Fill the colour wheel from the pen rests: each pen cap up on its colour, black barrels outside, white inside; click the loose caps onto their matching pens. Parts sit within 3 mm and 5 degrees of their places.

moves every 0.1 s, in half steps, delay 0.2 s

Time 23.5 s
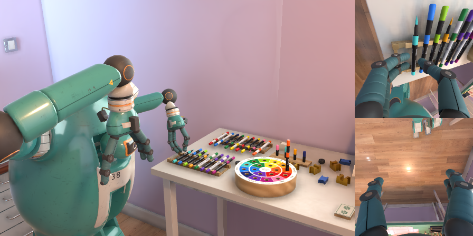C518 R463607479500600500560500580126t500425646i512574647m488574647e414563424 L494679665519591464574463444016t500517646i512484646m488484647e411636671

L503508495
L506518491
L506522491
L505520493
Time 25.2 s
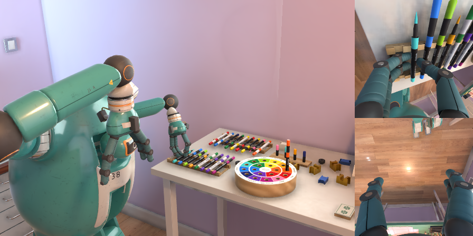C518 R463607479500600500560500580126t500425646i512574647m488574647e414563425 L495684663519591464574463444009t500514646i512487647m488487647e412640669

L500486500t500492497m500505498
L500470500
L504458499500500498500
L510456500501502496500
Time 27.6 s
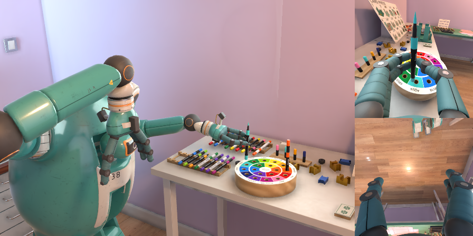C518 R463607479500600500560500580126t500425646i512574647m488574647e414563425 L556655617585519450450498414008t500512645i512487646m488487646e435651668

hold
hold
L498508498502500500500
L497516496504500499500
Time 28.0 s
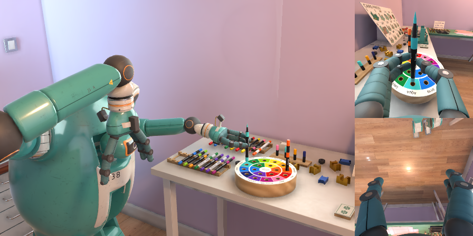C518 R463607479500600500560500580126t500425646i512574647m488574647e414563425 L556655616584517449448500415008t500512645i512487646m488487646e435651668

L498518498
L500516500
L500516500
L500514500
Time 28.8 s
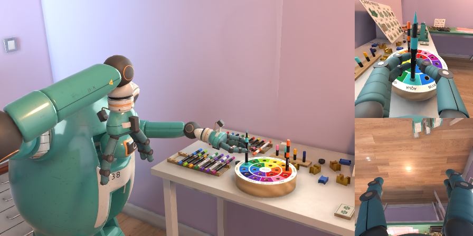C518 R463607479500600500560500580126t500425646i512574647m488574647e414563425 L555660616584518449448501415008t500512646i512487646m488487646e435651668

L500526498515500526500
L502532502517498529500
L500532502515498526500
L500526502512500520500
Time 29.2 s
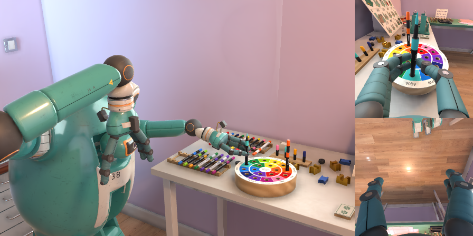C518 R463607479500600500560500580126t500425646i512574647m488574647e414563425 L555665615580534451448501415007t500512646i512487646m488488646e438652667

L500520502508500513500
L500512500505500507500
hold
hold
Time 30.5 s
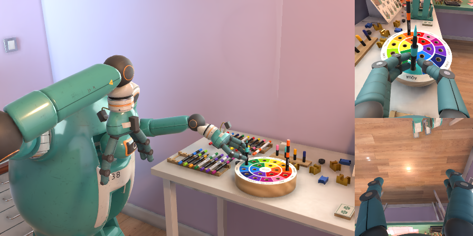C518 R463607479500600500560500580126t500425646i512574647m488574647e414563425 L555665616576546454448501415014t500516646i512484646m488485646e442651668

L502400500
L504396501
L509424506
L517462515500498498500
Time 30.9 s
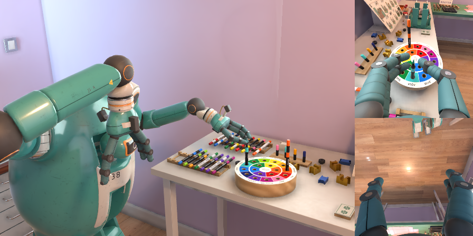C518 R463607479500600500560500580126t500425646i512574647m488574647e414563425 L555645616576546454448501415016t500517646i512484646m488484646e448645673

L538494534498496498500
L558516551498494498500
L573538566498494498500
L578556576500492498500
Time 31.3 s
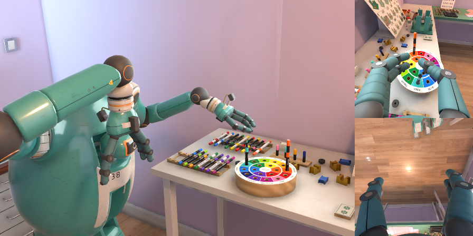C518 R463607479500600500560500580126t500425646i512574647m488574647e414563425 L561641621577545455449500414016t500517646i512484646m488484646e452643675

L579564579500492498500
L577566580500492498500
L573566582500492498500
L569564581500492498500
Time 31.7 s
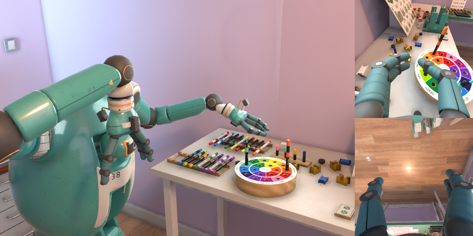C518 R463607479500600500560500580126t500425646i512574647m488574647e414563425 L580655639580544459454500411016t500517646i512484646m488484646e461644672

L554554564500492498500
L534542541
L518532523500496500500
L508524513
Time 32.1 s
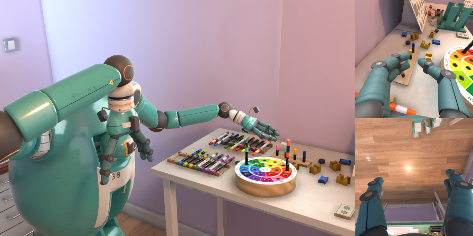C518 R463607479500600500560500580126t500425646i512574647m488574647e414563425 L592666653582542462458500409016t500517646i512484646m488484646e470647667

L503514506
hold
hold
L500500498
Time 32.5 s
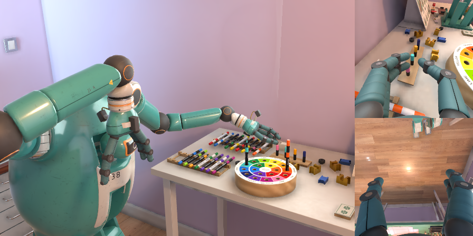C518 R463607479500600500560500580126t500425646i512574647m488574647e414563425 L593670655583542463459500409016t500517646i512484646m488484646e471648666

L504504497
L519526495
L537546491
L533550490m500499501
L519550493m500497502
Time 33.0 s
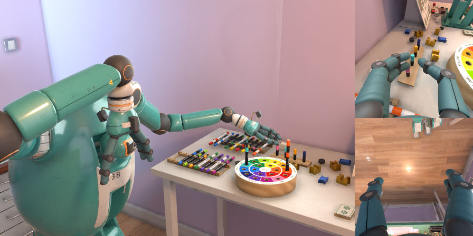C518 R463606479500600500560500580126t500425646i512574647m488574647e414563425 L597671654583541463459500409016t500517646i512484646m488485645e476649662

L517526495
L515504493
L509504494
L508504497
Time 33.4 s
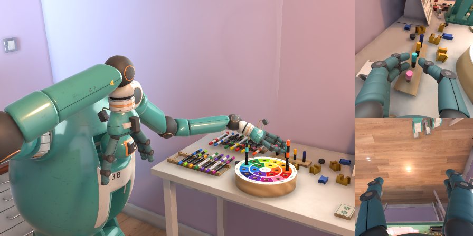C518 R463607479500600499560500580126t500425646i512574647m488574647e414563425 L601679652583542463459500409016t500517646i512484646m488484647e480650659

L506504499
L502502500
hold
hold
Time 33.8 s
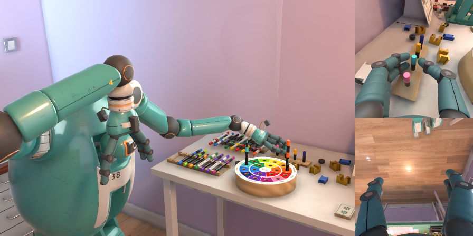C518 R463607479500600500560500580126t500425646i512574647m488574647e414563425 L603680652583542463459500409016t500517646i512484646m488484647e482650658

Lt500495500i500503501m500505500
Lt500494500i500504501
Lt500494500i500505500m500506500
Lt500494500i500506500m500506500
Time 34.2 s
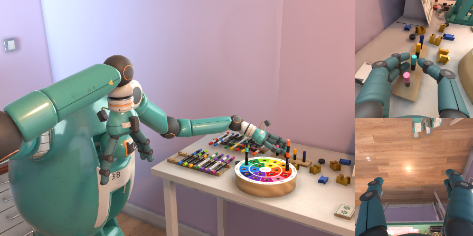C518 R463607479500600500560500580126t500425646i512574647m488574647e414563425 L603680652583542463459500409010t500514646i512486647m488487647e482650658

Lt500497499i500502499m500502499
Lt500494497i500504498m500504498
hold
L500498500
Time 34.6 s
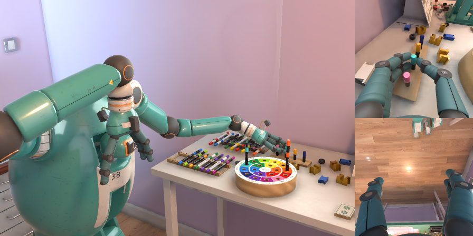C518 R463607479500600500560500580126t500425646i512574647m488574647e414563425 L603680652583542463459500409007t500512646i512487647m488488647e482650658

L500494500
L500488500
L500484500
L500478500
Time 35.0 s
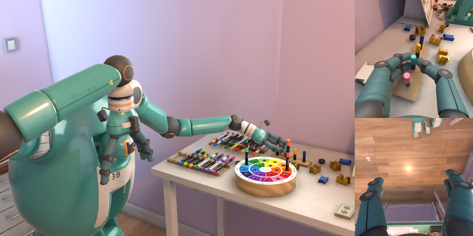C518 R463607479500600500560500580126t500425646i512574647m488574647e414563425 L603678652583542463459500409007t500512646i512487647m488488647e481650658

L500474500
L500480500
hold
hold
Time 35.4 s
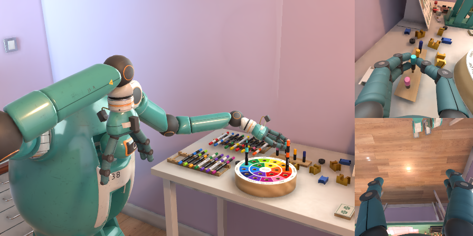C518 R463607479500600500560500580126t500425646i512574647m488574647e414563425 L603674652583542463459500409007t500512646i512487647m488488647e481648660

hold
L500486500
L498472498
L493466495500502500500
L484464491500504500500
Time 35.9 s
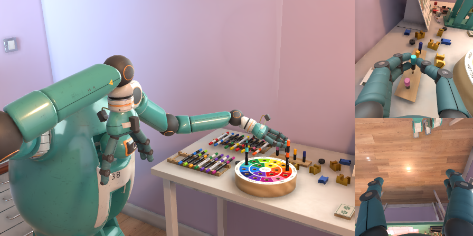C518 R463607479500600500560500580126t500425646i512574647m488574647e414563425 L603672652583542463459500409007t500512646i512487647m488488647e480647661

L465456474502510500500
L443448455502514502500e454480539
L427442446502518502500
L421438441502520502500
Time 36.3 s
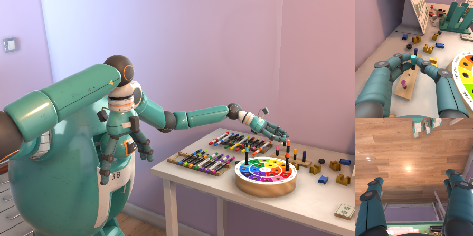C518 R463607479500600500560500580126t500425646i512574647m488574647e414563425 L597663647581543459455501411007t500512646i512487647m488488647e474644667

L420440439502520502500
L422438437502520502500
L420438439502522502500
L420440439502522502500
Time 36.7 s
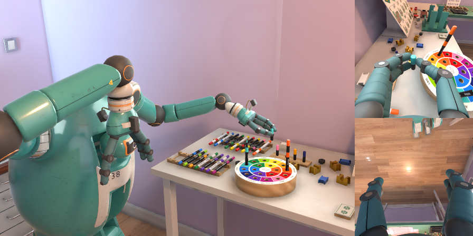C518 R463607479500600500560500580126t500425646i512574647m488574647e413563425 L580650634574545450443502418007t500512646i512487647m488488647e463639675

L422450441502520502500
L429462445502518500500
L448482460500514500500
L471500477498510500500
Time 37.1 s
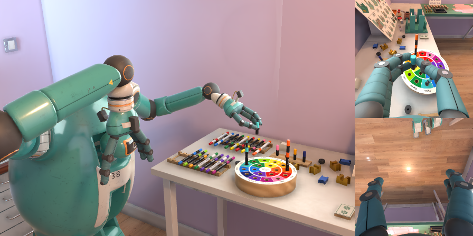C518 R463607479500600500560500580126t500425646i512574647m488574647e413563425 L563638621566547441432503427007t500512646i512487647m488488647e457635679

L485510486
L490512492500504500500
L493508495
hold
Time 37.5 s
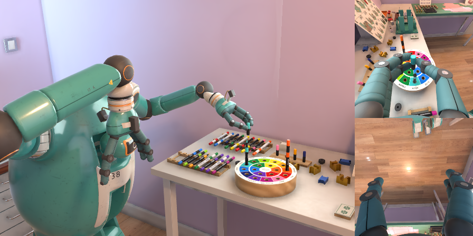C518 R463607479500600500560500580126t500425646i512574647m488574647e413563425 L556638616562546437428503431007t500512646i512487647m488488647e454636678

hold
hold
L500508500
L500516500
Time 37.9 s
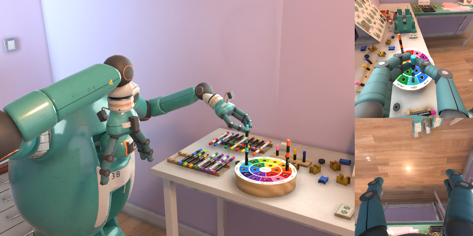C518 R463607479500600500560500580126t500425646i512574647m488574647e413563425 L556639616562547437427503431007t500512646i512487647m488488647e454636678

L500522500
L500526500
L502528500
L502530500
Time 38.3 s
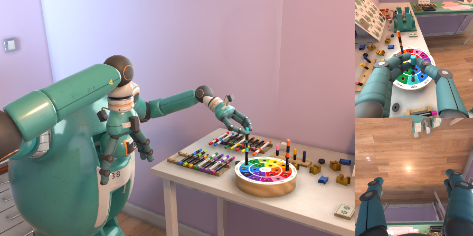C518 R463607479500600500560500580126t500425646i512574647m488574647e413563425 L556642616562547437427503431007t500512646i512487647m488488647e453638678

L500524502
L498518500
hold
L500502500
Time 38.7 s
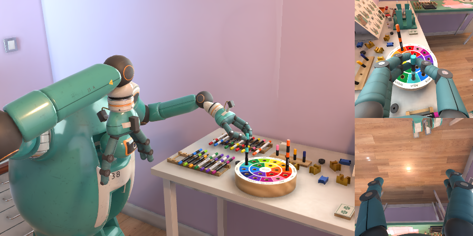C518 R463607479500600500560500580126t500425646i512574647m488574647e413563425 L556648616562547437427503431007t500512646i512487647m488488647e451641676

hold
hold
L502500498t500494497m500506497
L504502497t500488494i500509497m500510495
L504504497t500482491i500513495m500514494
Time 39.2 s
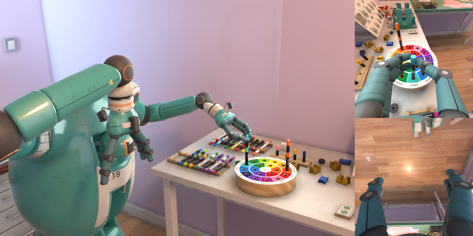C518 R463607479500600500560500580126t500425646i512574647m488574647e413563425 L556649616562547437427503431007t500512646i512487647m488488647e451641676

L504506497i500513494m500514494
L504512497i500513495
L504518497
L502520498500500502500
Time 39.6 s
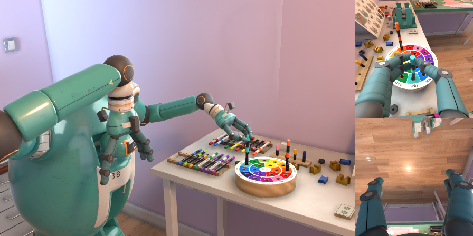C518 R463607479500600500560500580126t500425646i512574647m488574647e413563425 L556649615562546437427503431004t500510645i512489646m488489646e452641675

L500520500
L500520500
L500518500
L500508500
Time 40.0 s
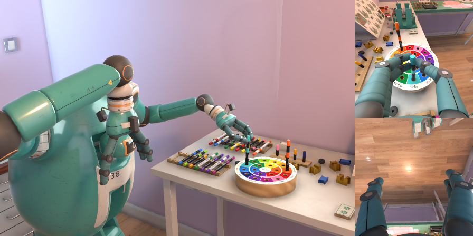C518 R463607479500600500560500580126t500425646i512574647m488574647e413563425 L557650615562546437427504431004t500510645i512489647m488489646e452642675

L500496502i500514494m500513495
L496484503
L495474505
L496478503
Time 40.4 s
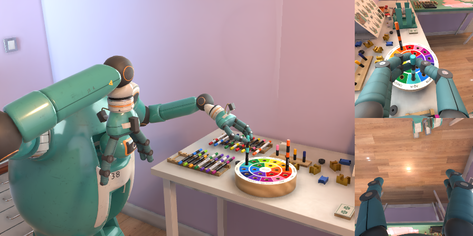C518 R463607479500600500560500580126t500425646i512574647m488574647e414563425 L556650615562547437427503431004t500510645i512489647m488489646e452641676

hold
hold
hold
L500510500
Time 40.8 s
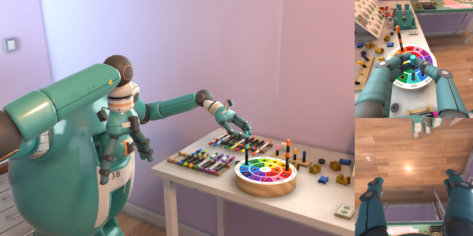C518 R463606479500600500560500580126t500425646i512574647m488574647e413563425 L556646616562547437427503431004t500510645i512489647m488489646e452640677

L498518500
L500516500
L500510500
L500506500
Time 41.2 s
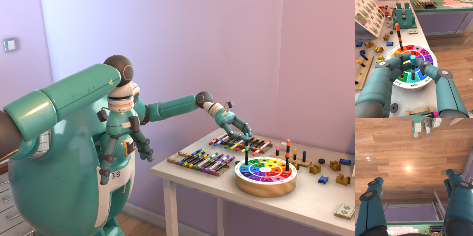C518 R463607479500600500560500580126t500425646i512574647m488574647e413563425 L556648616562547437427503431004t500510645i512489647m488489646e452640676

hold
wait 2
L500498500t500491496i500507497m500507497
L500496500t500501500i500501500m500501500
L500494500t500502500i500499500m500499500
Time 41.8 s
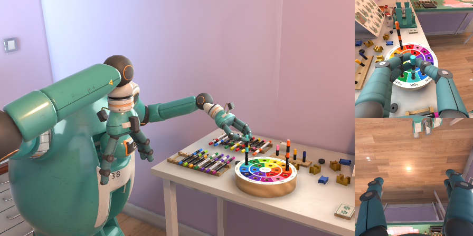C518 R463607479500600500560500580126t500425646i512574647m488574647e413563425 L556649616562547437427503431004t500510645i512489647m488489646e451641676

L500492500t500502500i500497500m500497500
L500480500t500502500i500496500m500496500
L500466500
L498456502498500502500t500502500i500497500
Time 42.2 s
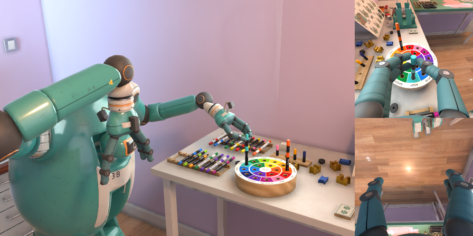C518 R463607479500600500560500580126t500425646i512574647m488574647e413563425 L556648616562547437427503431010t500514645i512487647m488487646e452640676

L497452507497498507500t500502500
L495464515496494513500t500502500
L488482526492488522500
L476510549485478539500t500501500i500500499
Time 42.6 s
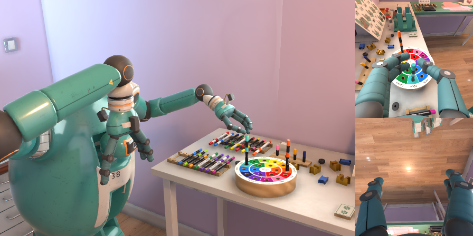C518 R463607479500600500560500580126t500425646i512574647m488574647e413563425 L555638617561548437428499430015t500516645i512483647m488484646e454635679

L465534569480470556500
L456552583477462565500
L448560586477456567500
L443562589481454566500
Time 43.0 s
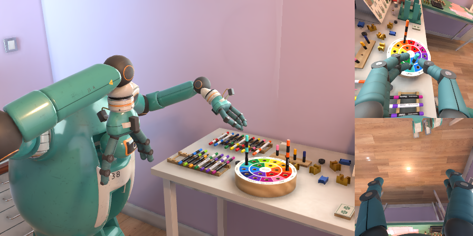C518 R463607479500600500560500580126t500425646i512574647m488574647e413563425 L549642629554560441447469421016t500517645i512484646m488484646e448629683

L441560590485452564500
L438558588488450559500
L434556587490450557500
L432554585493448554500
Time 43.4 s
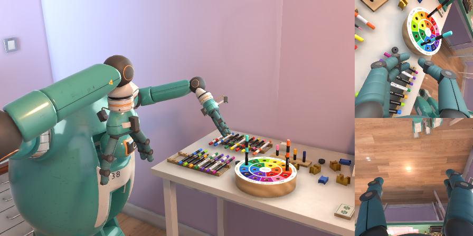C518 R463607479500600500560500580126t500425646i512574647m488574647e413563425 L536656649541576449499444417016t500517645i512483646m488484646e438622685

L431554583497448551500
L431554581498448547500e468464506
L434552575499452541500
L454540551501468528500
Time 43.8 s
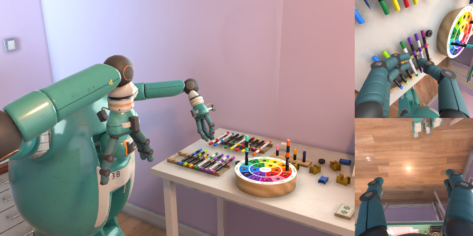C518 R463607479500600500560500580126t500425646i512574647m488574647e413563425 L521668667527587458551450430016t500517645i512483646m488484646e430615687

L476530525502484514500
L492526510501494506500
L497522505501496504500
L500512500
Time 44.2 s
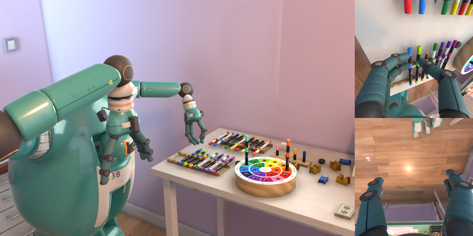C518 R463607479500600500560500580126t500425646i512574647m488574647e413563425 L512676677519591463573462443016t500517645i512483646m488484646e428614687

L500504500
hold
hold
L501510496
L505520491
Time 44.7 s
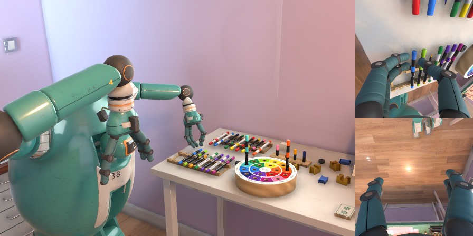C518 R463607479500600500560500580126t500425646i512574647m488574647e413563425 L512679677519591464574463444016t500517645i512483646m488484646e429615686

L504524489
L505520491
L503514493
L502510498
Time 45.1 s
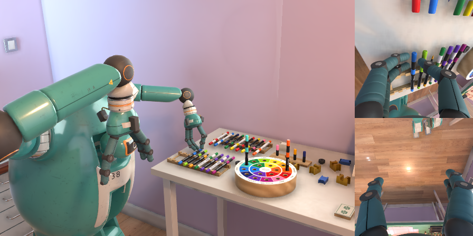C518 R463607479500600500560500580126t500425646i512574647m488574647e413563425 L513683676519591464574463444016t500517645i512483646m488484646e429617686

L502506500
hold
hold
hold
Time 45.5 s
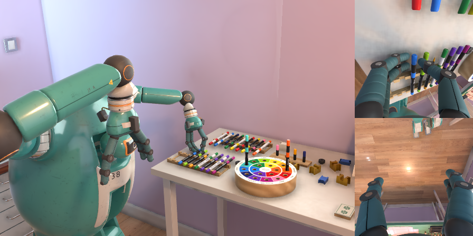C518 R463607479500600500560500580126t500425646i512574647m488574647e413563425 L513685675519591464574463444016t500517645i512483646m488484646e430618686

Lt500495500i500504500m500504500
hold
Lt500495500
Lt500499500i500504500m500499500
Li500501500
